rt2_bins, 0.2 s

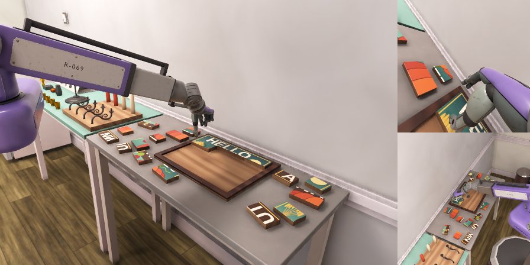R 690 246 802, 11 10 -99, 68 72 15, 73, tips 15 3 122, 24 91 122, 7 92 123, -8 31 79, -18 33 70. Base. Camera 253 -755 1258, 36 84 -40, 92 -39 2

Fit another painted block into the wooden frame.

0 130 153 129 122 134 193 50 128 128 128 128 128 128 128 128 128 128 128 128 128 128 128 128 128 128
